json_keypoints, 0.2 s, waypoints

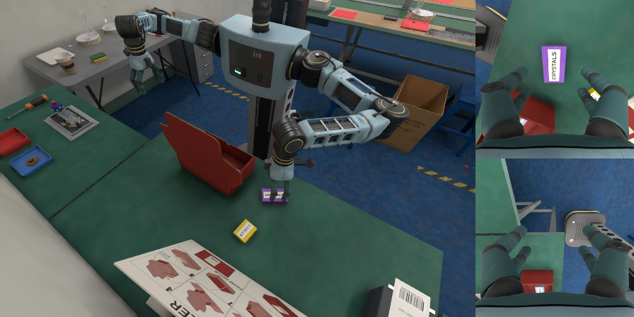R 343 -346 973, 0 0 -100, -100 0 0, 81, tips 19 -48 131, 19 49 131, -19 48 131, -19 -48 131. L 428 308 888, 0 0 -100, 83 56 0, 77, tips 19 47 131, 19 -47 131, -19 -47 132, -19 47 131. Base. Camera 805 421 1489, -51 -36 -78, -57 82 -1
{"right": {"points": [343.6, -345.7, 1092.5, 393.8, -345.7, 972.4, 292.9, -345.9, 972.6], "thumb": [18.7, -48.3, 131.2], "index": [18.6, 48.8, 131.1], "middle": [-18.6, 48.0, 131.2], "ring": [-18.6, -48.5, 131.0]}, "left": {"points": [428.2, 307.9, 1007.8, 469.0, 335.2, 888.0, 387.9, 281.1, 887.7], "thumb": [18.6, 46.5, 131.0], "index": [18.6, -47.2, 131.5], "middle": [-18.6, -47.1, 131.5], "ring": [-18.6, 46.7, 131.2]}, "base": [0.0, 0.0, 0.000]}

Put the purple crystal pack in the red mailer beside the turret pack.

{"right": {"points": [344.1, -345.1, 1092.0, 394.3, -345.1, 971.9, 293.3, -345.3, 972.2], "thumb": [18.7, -48.5, 131.1], "index": [18.6, 49.0, 130.6], "middle": [-18.6, 48.4, 131.2], "ring": [-18.6, -48.2, 131.0]}, "left": {"points": [425.8, 308.6, 957.3, 462.0, 333.4, 837.4, 389.7, 284.3, 837.2], "thumb": [18.6, 41.5, 131.0], "index": [18.6, -43.2, 131.4], "middle": [-18.6, -43.0, 131.5], "ring": [-18.6, 41.7, 131.2]}, "base": [-0.1, 0.0, 0.000]}
